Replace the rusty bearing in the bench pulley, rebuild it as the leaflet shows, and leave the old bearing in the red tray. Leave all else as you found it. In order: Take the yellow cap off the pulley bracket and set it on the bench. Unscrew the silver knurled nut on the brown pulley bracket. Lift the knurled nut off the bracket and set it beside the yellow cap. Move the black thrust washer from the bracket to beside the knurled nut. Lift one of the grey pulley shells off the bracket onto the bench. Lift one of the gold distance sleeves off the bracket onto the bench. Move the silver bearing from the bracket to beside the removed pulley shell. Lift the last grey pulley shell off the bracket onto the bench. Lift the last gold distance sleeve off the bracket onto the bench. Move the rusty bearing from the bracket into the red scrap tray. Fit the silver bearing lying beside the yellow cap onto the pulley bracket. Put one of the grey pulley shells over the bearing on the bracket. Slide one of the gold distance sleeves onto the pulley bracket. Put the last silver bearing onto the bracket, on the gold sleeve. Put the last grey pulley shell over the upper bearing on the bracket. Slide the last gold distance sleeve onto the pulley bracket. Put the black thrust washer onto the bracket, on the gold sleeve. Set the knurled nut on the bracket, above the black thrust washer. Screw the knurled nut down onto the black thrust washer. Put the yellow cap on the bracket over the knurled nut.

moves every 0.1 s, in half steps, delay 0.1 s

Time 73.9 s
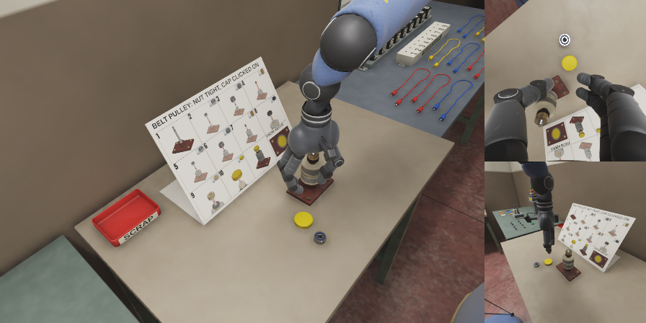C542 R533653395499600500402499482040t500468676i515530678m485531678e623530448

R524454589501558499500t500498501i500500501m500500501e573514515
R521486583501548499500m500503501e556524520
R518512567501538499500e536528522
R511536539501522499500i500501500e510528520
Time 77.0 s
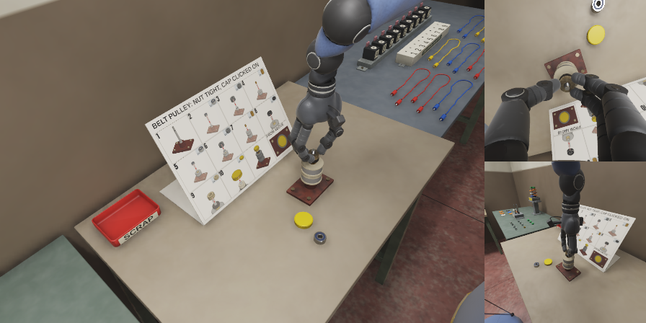C542 R540654418500600500407500462017t500480675i515520677m485520676e638536453

hold
R499496496500496500500t500525488i500481493m500483494
R499496496501476499500t500522490i500484494m500486495
R499496496501452499500t500519492i500486495m500488496e500496497
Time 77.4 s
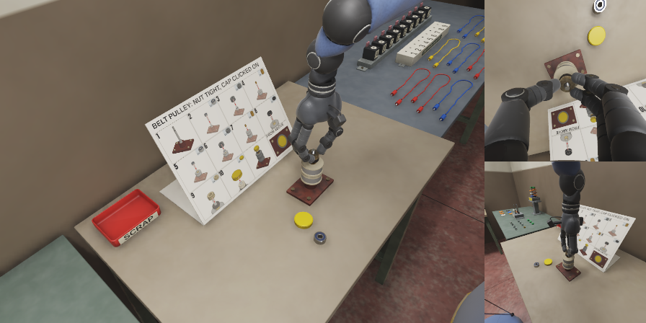C542 R540654418500600500409500459018t500480675i515520677m485520676e638537453

R497496497500428500500t500517493i500487496m500489497
R497496497500412500500t500516494i500489496m500490497e504494496
R499496496500402500500t500516494i500489497m500491497
R499496496503398500500t500515494i500490496e500492494
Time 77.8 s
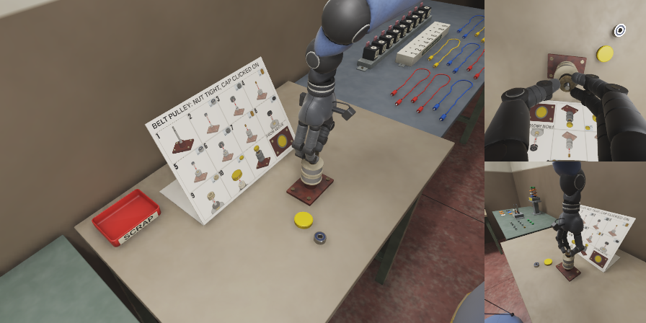C542 R539654419500600500443500418018t500480675i515520677m485520677e638535452

R499498496503398500500t500514494i500491497m500492497
R497496494501398499500m500492498e499492496
R499496496501400499500t500514495m500493498e500490494
R499498496501398499500
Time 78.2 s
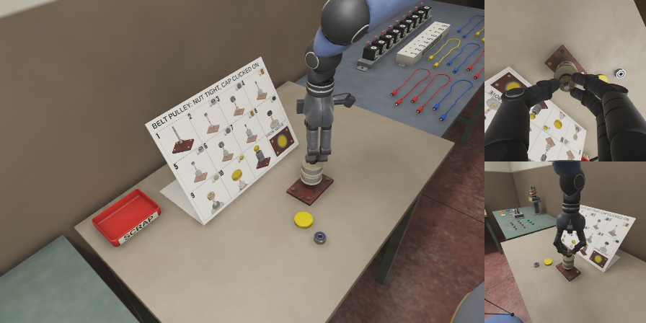C542 R539654419500600500522500402019t500479675i515520677m485520677e638532450

R500498494500398500500e502494496
R500498494500398500500
R500498494501400499500e500492494
R500498494501400499500
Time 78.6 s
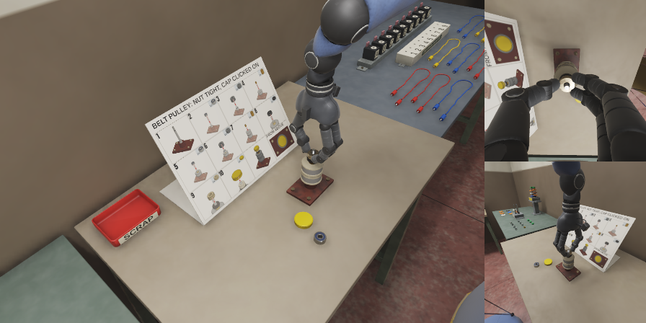C542 R538654418500600500582500442019t500479676i515520677m485520677e637530449

R502498493501398499500e500492494
R503498494500398500500
R503496494500398500500e502490493
R503498494501400499500
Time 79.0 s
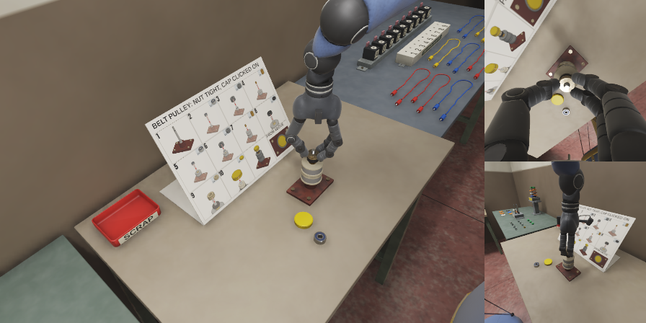C542 R538654418500600500600500503019t500479676i515520677m485520677e637528448

R503498494501400499500e500490492
R504498496500400500500
R504498496500398500500e505492493
R503498497501400499500
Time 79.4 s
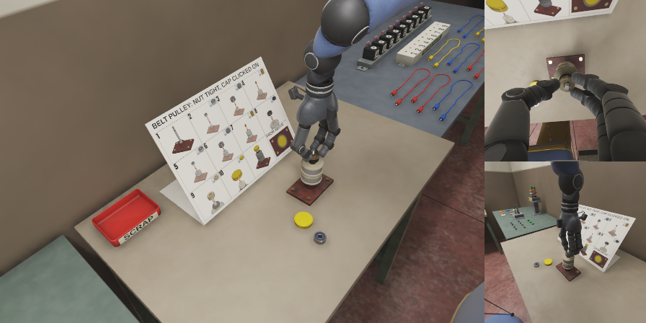C542 R538654417500600499573500568019t500479676i515520677m485520677e637526446

R503498497501398499500
R503498497501398499500e503492494
R504498499500402500500t500511496i500493498m500495499
R503498497500414500500t500504498i500497499m500498499e506522519
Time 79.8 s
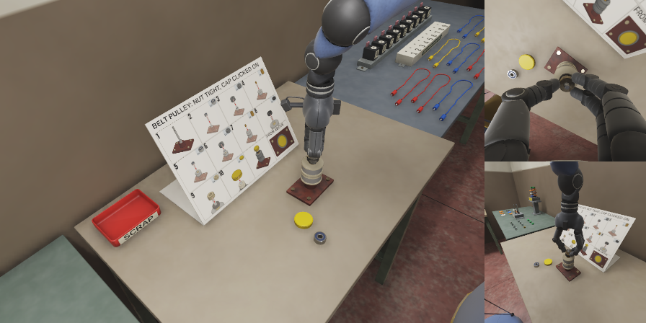C542 R539654417500600500499500600019t500479676i515521677m485521677e637523443

R501498499500436500500t500499500i500501500m500501500e508544536
R500498500500484500500t500498500i500501500m500502500
R500498497501534501500t500497500i500503500m500503500
R499498496500570500500
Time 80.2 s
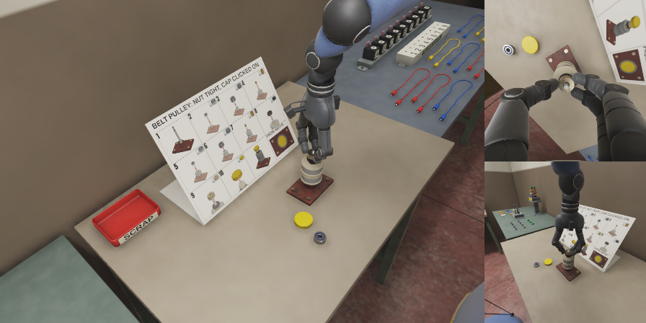C542 R539654418500600499478501598023t500476676i515522677m485522677e638528447

R499498496500588500500m500501500e499514511
R499496499500596500500
R499496499500598500500t500498500i500501500m500501500e500512508
R499498499500600500500m500502501
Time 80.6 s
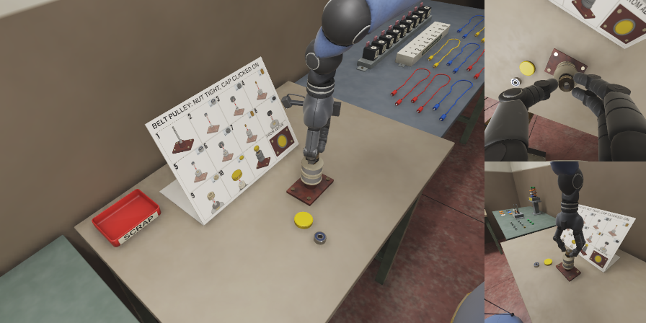C542 R539654418500600500541500591026t500475676i515524677m485524677e637530449

R499498499500598500500t500498501e501514510
R499498499500598500500i500501501
R500496497499598501500t500499501e505512509
R500496497499598501500t500499500
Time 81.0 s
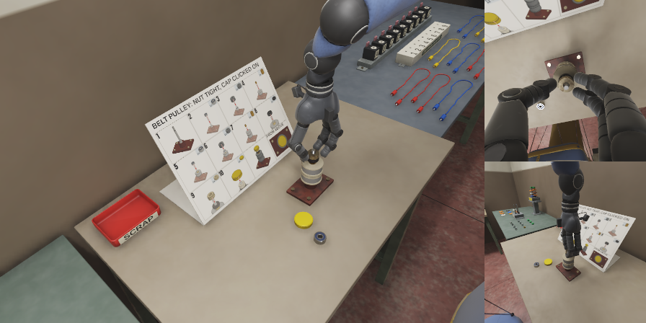C542 R538654418500600500591500542030t500473677i515525678m485525678e637533451

R501496499500598500500i500501500m500501500
R500498500500598500500e500514508
R500500500500598500500
R500498497500598500500e501510507
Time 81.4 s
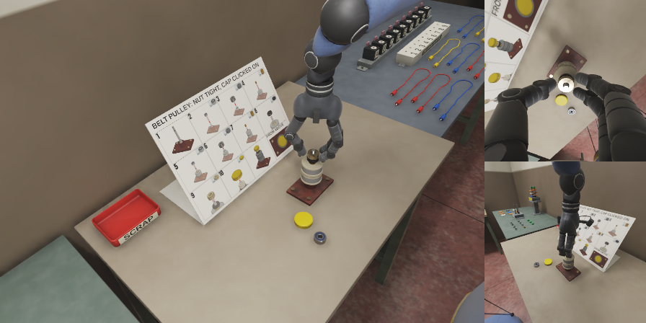C542 R538654418500600500596500472032t500472676i515526678m485526678e637535452

R503498497500598500500
R501496499500598500500e504512507
R501498499500598500500
R501498499500600500500e502512509
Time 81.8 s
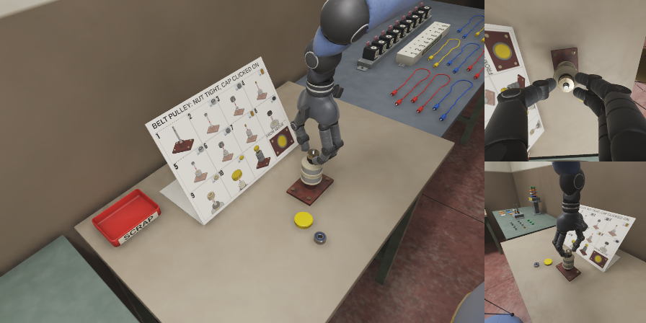C542 R539654419500600500554500416032t500472676i515526678m485526678e638537453

R503498497500598500500
R502496496500598500500e505512509
R502498496499598501500
R503498497500598500500e505512509
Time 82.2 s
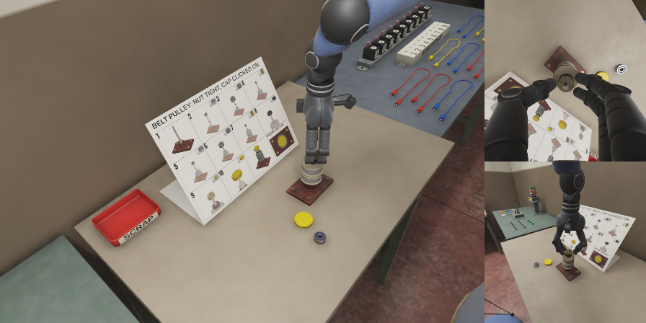C542 R539654418500600500485500401032t500472676i515526678m485526678e638539455

R503498497500598500500
R500496494500598500500e503508506
R500498494500598500500
R502496496500598500500e504510507
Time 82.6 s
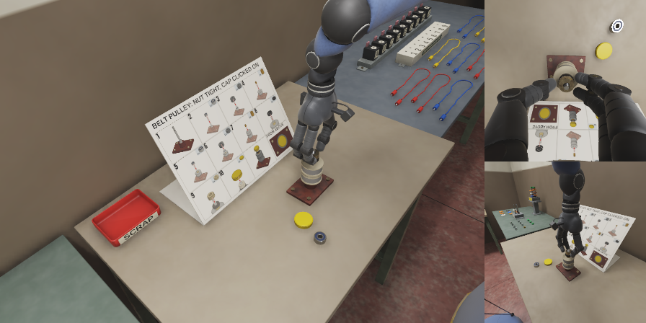C542 R539654418500600500424500435032t500472676i515527678m485526678e638540456

R502498496499598501500
R502498496499598501500e504512507
R502498496500592500500t500507500i500495500m500493500
R499496496500578500500t500510500m500490500
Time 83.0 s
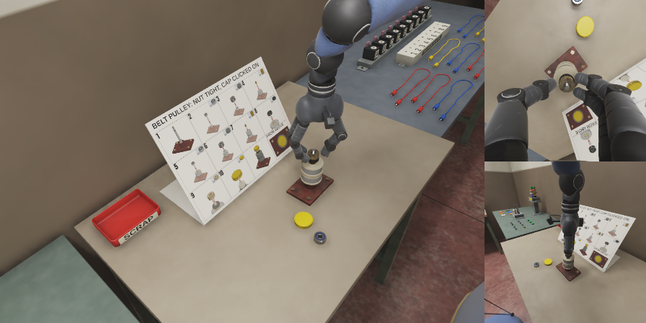C542 R540654418500600500400500508030t500473676i515526678m485526678e638542457

R499496496500554500500t500505500i500495500m500495500e504508504
R500498497500528500500t500499500i500495500m500501500
Rt500502500i500499500m500498500
Rt500508497i500496498m500494498
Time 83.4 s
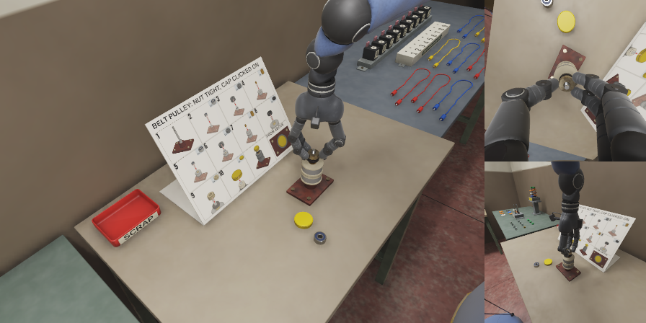C542 R539654418500600500406500533023t500477677i515522678m485522678e638543457

Rt500513496i500493497m500490497
Rt500513495i500492497m500490496
Rm500490497
R500498497
hold
Rt500512496m500490497
Ri500492497
Rt500513495i500491497
R500498497500498500500m500489496
R500498497500478500500t500514495
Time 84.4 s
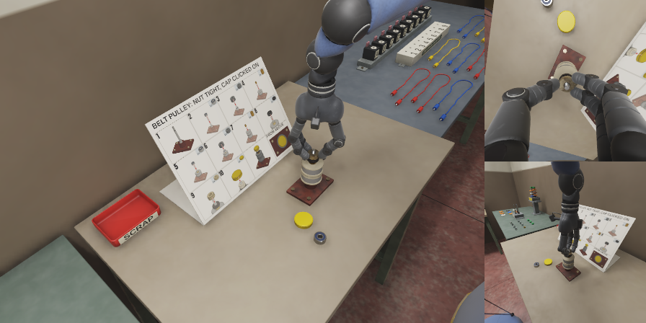C542 R539654418500600500406500533019t500479676i515521678m485520678e638543457

R500498497500452500500
R500498497501428501500m500488496e504500499
R499498499503410500500t500515494i500490497
R499498499501404499500t500516494i500489497m500487496e502494496
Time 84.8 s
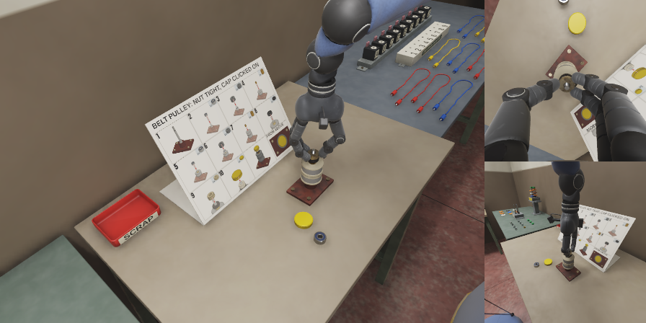C542 R540654418500600500400500502019t500479676i515521677m485520678e638543457

R499498499501402499500
R499498499500400500500i500490497e504494496
R499498499500400500500
R499498496501402499500
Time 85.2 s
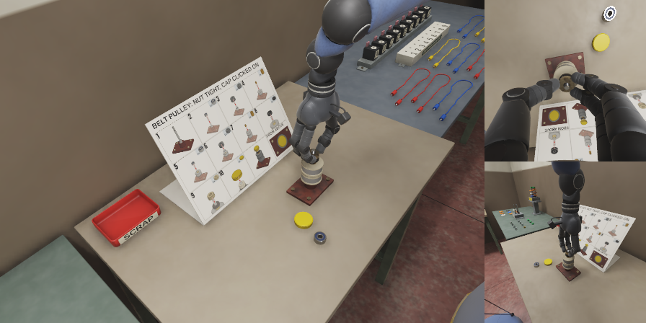C542 R539654418500600500423500437019t500479676i515520678m485520678e638541456

R499498496501402499500e500496497
R499498496501402499500
R499498496503402500500e502494496
R499498496500400500500
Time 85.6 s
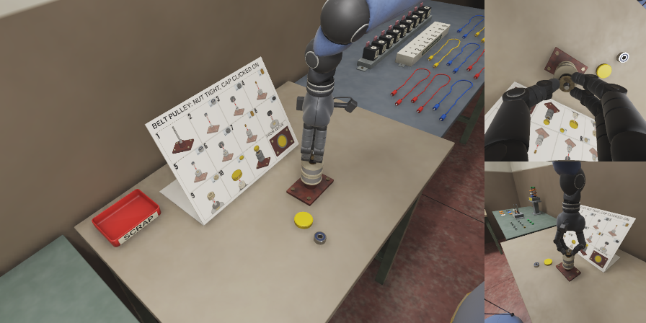C542 R539654419500600500483500401019t500479677i515520678m485520678e638539455

R499498496500400500500e502492496
R499498496501402499500
R500498494503402500500
R500498494501402499500e503496497
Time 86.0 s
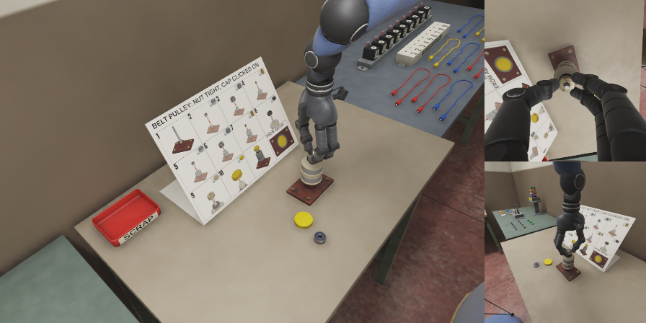C542 R538654419500600500552500415019t500479677i515520678m485520678e637537453

R500498494500402500500
R500498494500402500500e503492494
R500498494500402500500
R502498493503402500500
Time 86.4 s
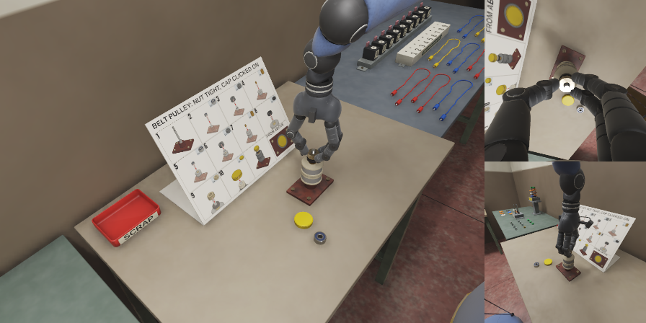C542 R538654418500600499595500470019t500479677i515520678m485520678e637535452

R503498494503400500500e504494496
R503498494500402500500
R503498494500402500500e504494496
R502498496500402500500
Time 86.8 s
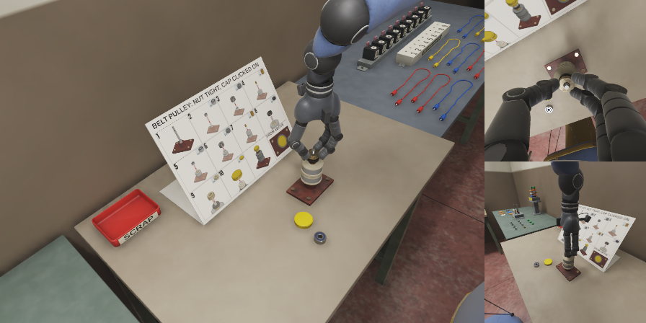C542 R538654418500600500592500540019t500479677i515520678m485520678e637533451

R503498494501400499500e503492494
R503498497501402499500
R503498497500404500500e504494496
R503498497500404500500
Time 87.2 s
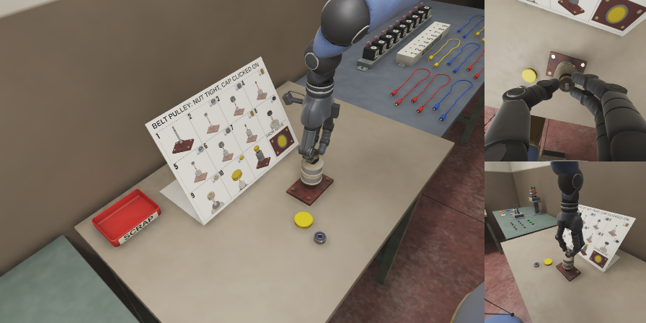C542 R539654417500600500542500591019t500479677i515520678m485520678e637531449

R503498497500408500500t500509497i500494498m500493498e505510509
R503498497500422500500t500501500i500499500m500499500e505530520
R501498499500456500500t500498500i500501500m500501500
R500498497500506500500t500497500i500502500m500502500
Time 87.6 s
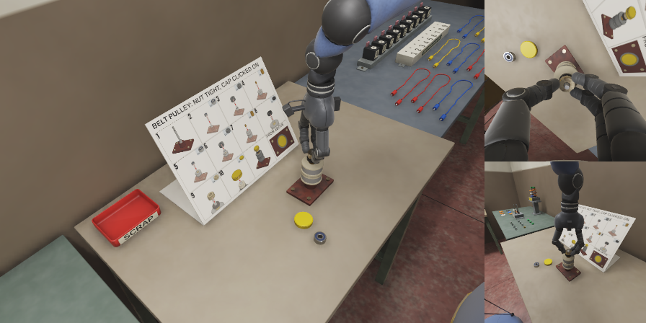C542 R539654417500600500480500598020t500478677i515521678m485520678e638532450

R499498496500552500500t500497500i500504500m500504500
R499498496500582500500t500496500i500505500m500505500
R499498499500594500500i500505500m500505500e501512510
R499498499500598500500i500502500m500503500
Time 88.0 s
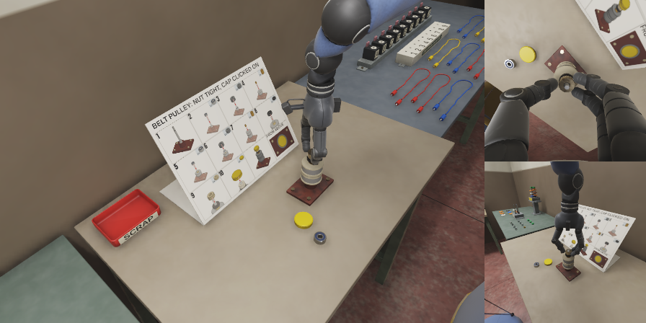C542 R539654417500600500507500600027t500474677i515524678m485524678e638534452

R497498497500598500500m500501500e500512508
R499498496501598501500
R499496499501598501500e504512507
R500496500500598500500
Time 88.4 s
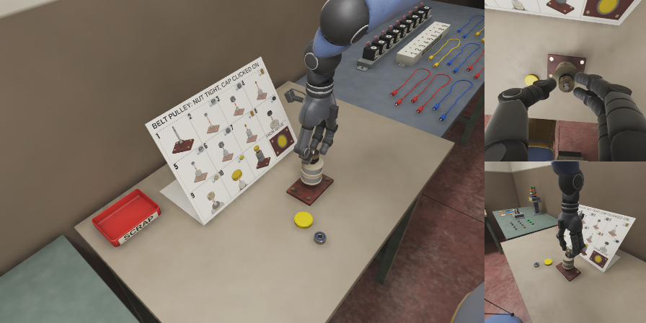C542 R538654418500600500571500571032t500472677i515527678m485527678e637536453

R500498500499598501500e504512507
R500498497499598501500
R500498497500596500500
R501498499500596500500e501508504
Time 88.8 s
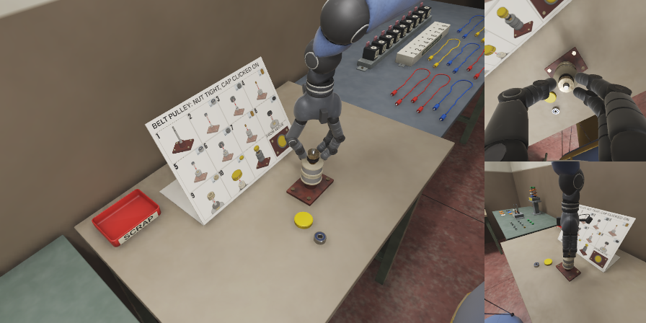C542 R538654418500600500600500508032t500472677i515527678m485527678e637538454

R500498500500596500500e504494496
R501496499500598500500
R501496499500598500500e503508506
R501498499499596501500
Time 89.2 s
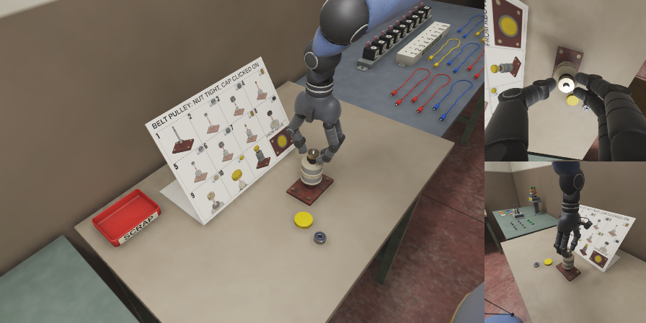C542 R538654418500600500581500441032t500472677i515527678m485527678e637538454

R501498499499598501500e507510507
R503498497500598500500
R502496496500598500500
R502498496500598500500e502514509
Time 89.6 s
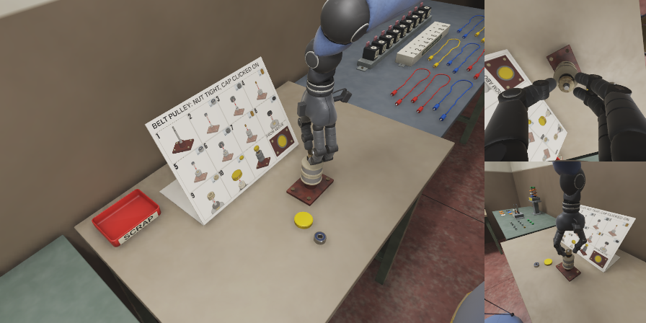C542 R539654419500600500522500403032t500472677i515527678m485527678e638539455

R503498497500598500500
R503498497500598500500e503510506
R502498496500598500500
R502496496499598501500e505510506
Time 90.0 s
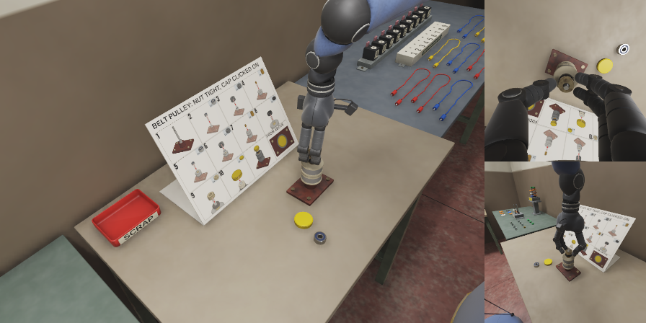C542 R539654418500600500453500412032t500472677i515527678m485527678e638541456

R502496496499598501500
R502496496500598500500e504512507
R500498494500598500500
R499498496500596500500t500504500i500498500m500497500e503510506
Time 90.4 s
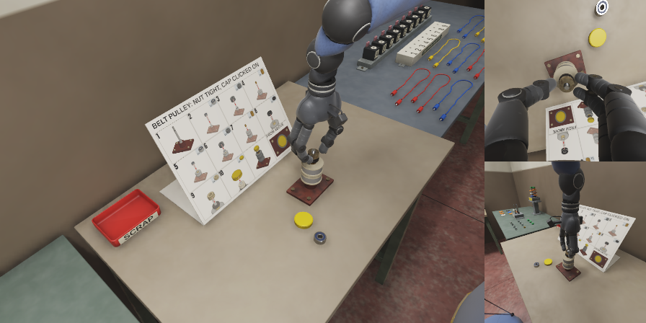C542 R540654418500600500407500464032t500472677i515527678m485527678e638543457

R502498496499584501500t500506500i500490500m500494500
R502498496500572500500i500495500
R502498496500544500500t500506500i500495500m500494500e501506504
Rt500502499m500498499
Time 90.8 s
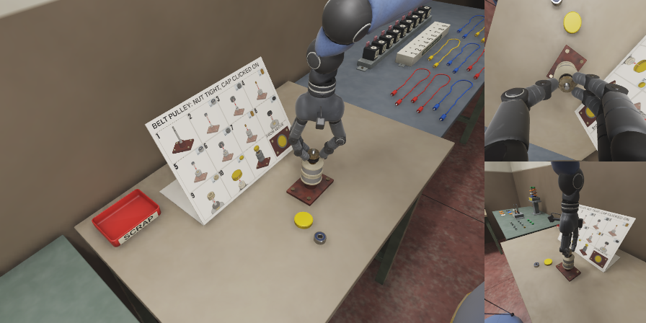C542 R540654418500600500403500525023t500477677i515521678m485523679e638545458

Rt500508497i500494498m500494498
R500498497500500500500t500512495i500491497m500491496
hold
R500496497500498500500i500491497m500491497
R500496497500480500500
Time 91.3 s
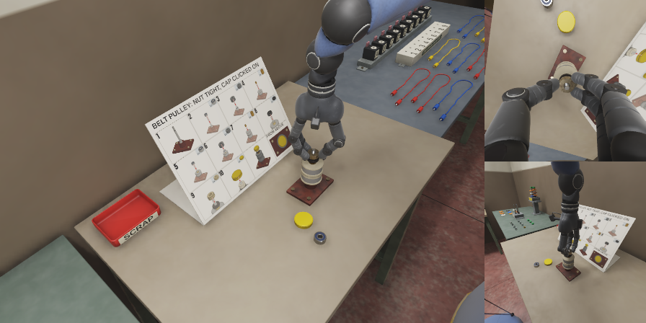C542 R539654418500600500406500533019t500479676i515520678m485521678e637544458

R501496499500456500500
R500496500503430500500e504498499
R500496500503412500500t500512496i500491497m500491497
R499494499501402499500t500514495i500490497m500490497e503494497
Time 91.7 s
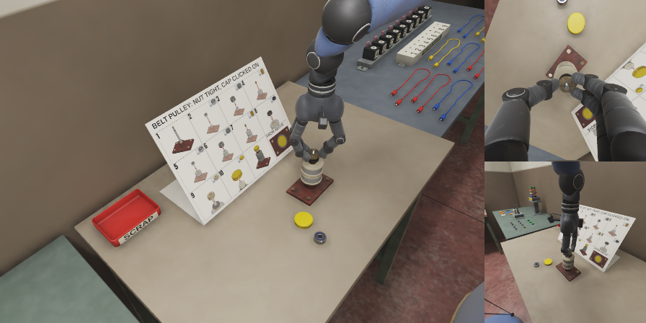C542 R540654418500600500400500504019t500479676i515520678m485521678e638544458

R499496499500402500500t500515494i500488496m500489496e504494496
R499496499500400500500t500516494m500488496
R499494499501402499500e501496499
R499496499501402499500e502492496
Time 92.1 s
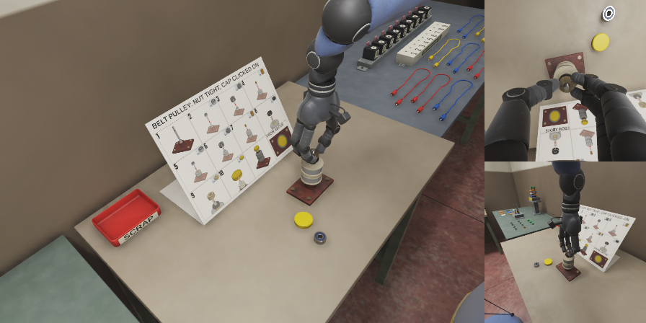C542 R539654418500600499422500438019t500479676i515520678m485521678e638542457

R497496497503402500500
R499496496501402501500e503496497
R499496496500402500500
R499496496501402499500e502494496
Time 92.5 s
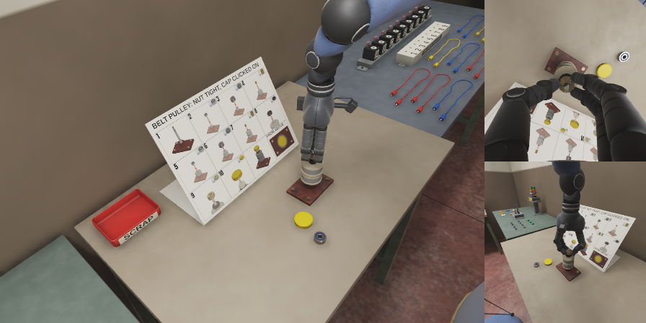C542 R539654419500600500482500402019t500479677i515519678m485520678e638540456

R499496496501402499500
R497496494501400499500e500494497
R499496496500400500500
R500496494501400501500e504492496
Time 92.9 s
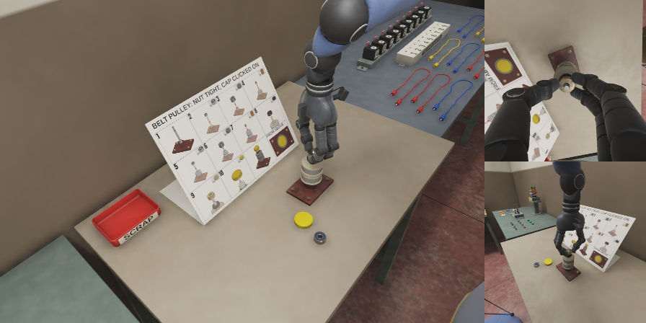C542 R539654419500600500550500414019t500479677i515519678m485520678e637539455

R500496494501402501500
R500496494501402499500e502492496
R500496494501402499500
R502496493501402499500e502494496
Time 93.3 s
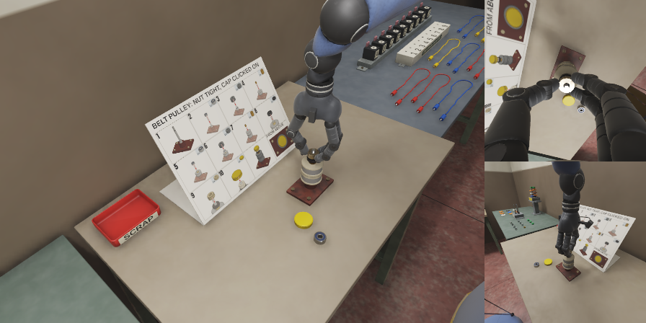C542 R538654418500600500595500468019t500479677i515519678m485520678e637536453

R502496493500402500500
R503496494500402500500e506494495
R503496494500400500500
R503496494501402499500e503492494
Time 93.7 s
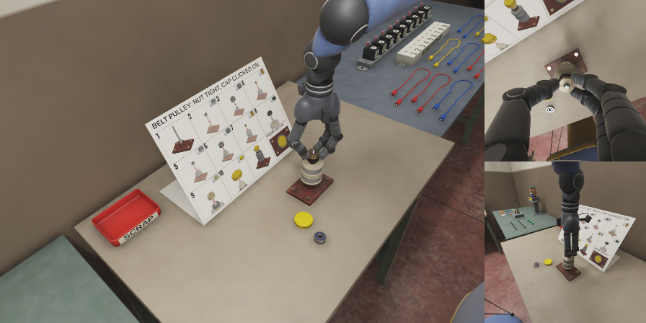C542 R538654418500600500592500538019t500479677i515519678m485520678e637535452

R503496494501402499500
R504496496500402500500e504494496
R504496496500402500500
R504496496500402500500
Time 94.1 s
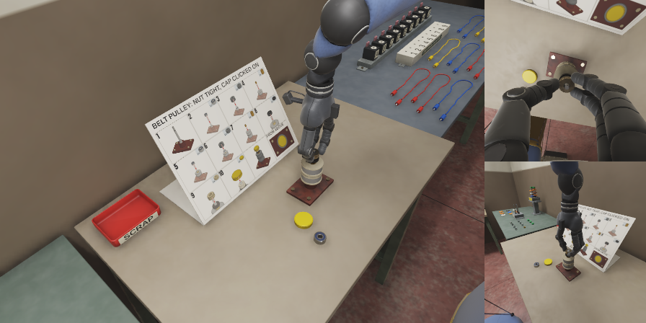C542 R538654418500600500544500590019t500479677i515519678m485520678e637532450

R503496497501408499500t500510497i500493498m500493498
R503496497501420499500t500501500i500499500m500499500e502524517
R503496497500452500500t500499500i500501500m500501500
R501496499500502500500t500497500i500502500m500502500
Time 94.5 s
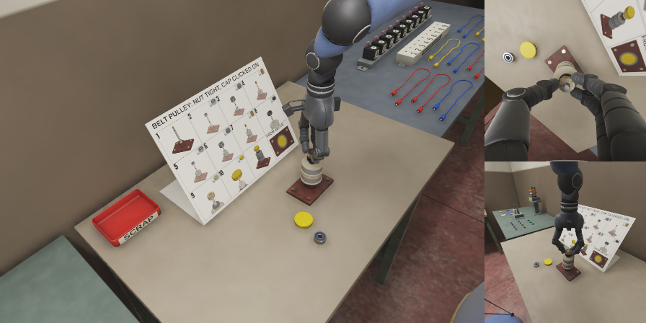C542 R539653417500600500480500598020t500478677i515520678m485521678e637533451

R500496497500548500500t500496499i500503499m500503499
R499498496500580500500t500496499i500505499m500505499
R499498499500594500500i500505500m500503500e500512508
R499498499500598500500t500498500i500503500
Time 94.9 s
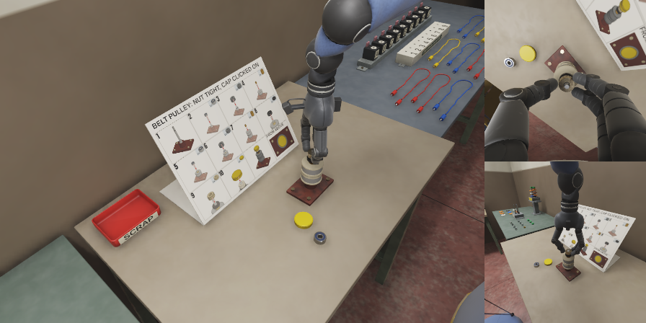C542 R539653417500600500504500600027t500474676i515524678m485524678e638536453

R497496497499598501500e503510506
R497498497499598501500
R499498499500598500500
R501498499500594500500e501504501
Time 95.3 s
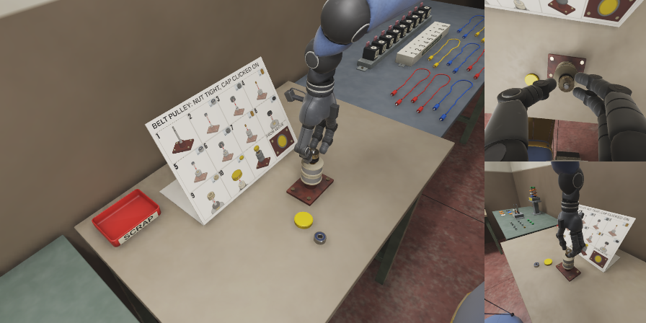C542 R538653418500600500575500566031t500472676i515526678m485526678e637538455

R500498500500594500500m500501500e504492496
R500496497500596500500
R500496497500598500500e503510506
R500498500500598500500
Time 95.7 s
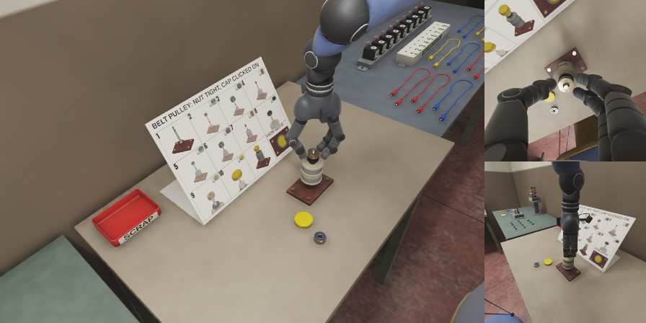C542 R538653418500600500599500511032t500472676i515526678m485526678e637537454

R500498500500600500500e505512509
R501498499500598500500
R503496497501596501500e507510507
R503496497501598501500
